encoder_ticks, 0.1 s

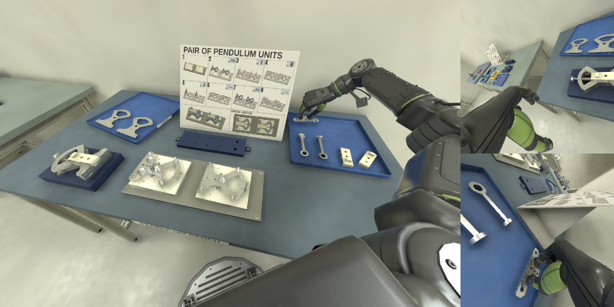R joints 95 70 -93 55 126 -75 -91, 522 -518 27, 25 -10 -96, 38 93 0, 7, tips 15 31 124, 15 61 125, 7 44 65, -9 41 57, -21 40 52. L joints 109 86 -75 103 80 -91 30, 420 479 182, 1 0 -100, -96 -26 -1, 80, tips 15 1 124, 24 -95 125, 7 -94 125, -10 -40 66, -22 -39 60. Torso joints 289. Base. Camera 96 -27 407, 64 -22 -74, -33 -94 0
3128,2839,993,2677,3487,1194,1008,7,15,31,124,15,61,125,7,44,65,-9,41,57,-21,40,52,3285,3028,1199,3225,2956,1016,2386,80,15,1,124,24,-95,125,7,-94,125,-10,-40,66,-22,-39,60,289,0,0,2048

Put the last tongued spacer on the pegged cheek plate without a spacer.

3160,2837,969,2676,3491,1184,1015,0,15,37,122,16,55,123,7,44,63,-10,42,56,-21,40,52,3283,3031,1197,3227,2955,1020,2387,80,15,1,124,24,-96,125,7,-94,125,-10,-40,66,-21,-39,59,292,0,0,2048
